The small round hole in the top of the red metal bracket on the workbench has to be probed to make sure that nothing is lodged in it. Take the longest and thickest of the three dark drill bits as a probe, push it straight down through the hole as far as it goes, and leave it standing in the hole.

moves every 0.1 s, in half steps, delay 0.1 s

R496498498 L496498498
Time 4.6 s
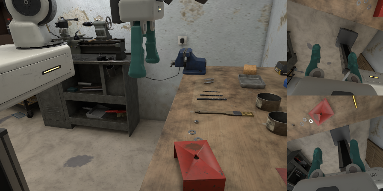C524 R503521327500600500471500404072e437430311 L501518410500600500471500404072e438422390

L507506503
L527518509500498500492
L549534519
L568548525501498498495
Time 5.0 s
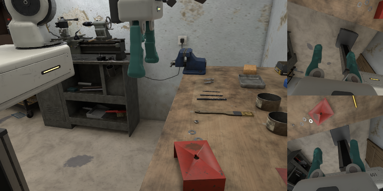C524 R503521327500600500471500404072e437430311 L506522412499600500471500404064e446424392

L579556529501496498500
L580558532501496498494
L578558531501496498500
L574560530501496498494
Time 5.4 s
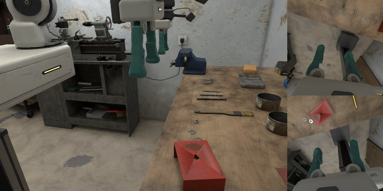C524 R504521327500600500471500404072e437430311 L521532417499600500473499404053e462429396

R496498498 L575562528501496498500
L575564528502496496492
L575566528502496496500
L571568528502496496495
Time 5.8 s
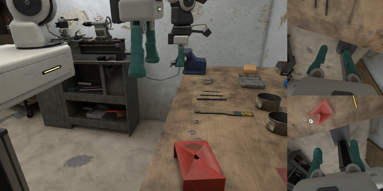C524 R503521327500600500471500404072e437430311 L539548424499600500477500403039e482446403

L569572527501494498500
L566574524501494498500
L560578522502494496500
L554584521502492496500
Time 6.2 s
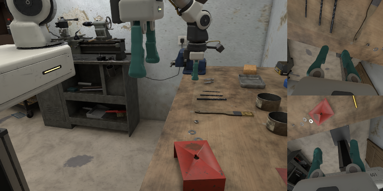C524 R503521327500600500471500404072e437430311 L551561429498600500480499402034e491460406

L540580517
L526568511502496496500
L513550506
L506534502
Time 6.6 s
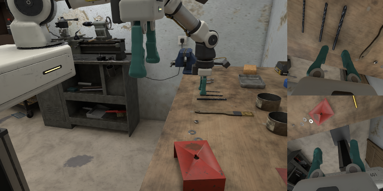C524 R504521327500600500471500404072e437430311 L559577432499600500484500401034e497481408

L500516500
hold
hold
hold
hold
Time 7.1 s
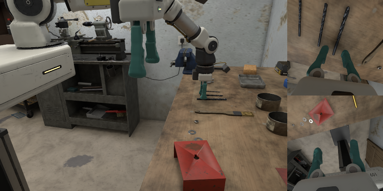C524 R503521327500600500471500404072e437430311 L560581432500600500484500401034e497486409

hold
L494496498
L494494498
hold
hold
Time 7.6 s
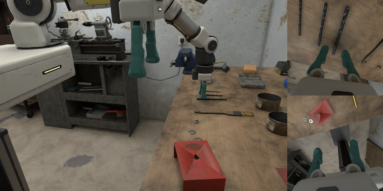C524 R503521327500600500471500404072e437430311 L560580432500600500484500401034e497485409

hold
L498500499500498500486
L496504498
L496508498
L496510498
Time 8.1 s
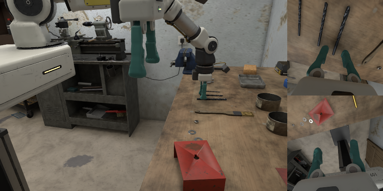C524 R503521327500600500471500404072e437430311 L560581432500600500485500401032e498486409

L498508499
L498508499
L496510498
L496510498
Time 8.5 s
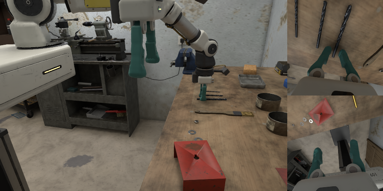C524 R503521327500600500471500404072e437430311 L560584432500600500485500401020e498488409

L498506499
L496496498
hold
L498498499
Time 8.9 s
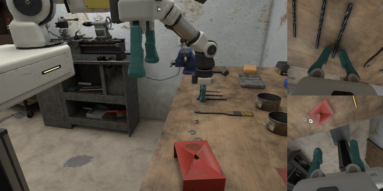C524 R503521327500600500471500404072e437430311 L559584432500600500485500401020e498489409

L498498499
hold
hold
L498500499500500500487
hold
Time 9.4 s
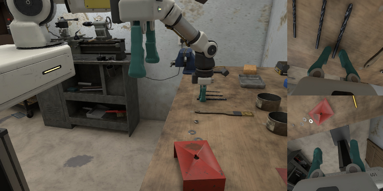C524 R503521327500600500471500404072e437430311 L560584432500600500485500401020e498489409

L498502499
hold
hold
hold
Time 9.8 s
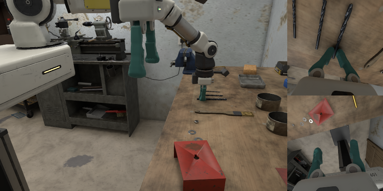C524 R503521327500600500471500404072e437430311 L560584432500600500485500401005e498490409

hold
L482498501
L463498504
L442496508
L426496510
L419496511
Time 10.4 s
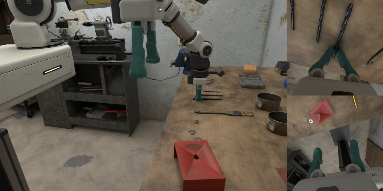C524 R504521327500600500471500404072e437430311 L554585433500600500484500401006e497483410

L421496512
L421496512
L424498509
L434498507
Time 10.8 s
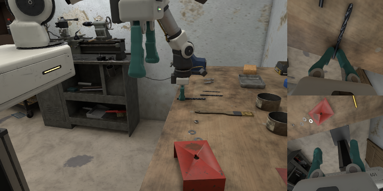C524 R503521327500600500471500404072e437430311 L536584436500600500485500401006e492469414

L449496507
L467496506
L481498503
hold
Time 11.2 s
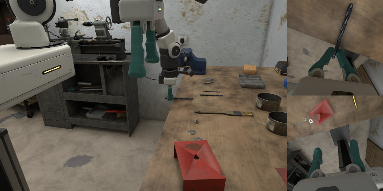C524 R503521327500600500471500404072e437430311 L527584437500600500484500401006e490466416

hold
L496496498
hold
hold
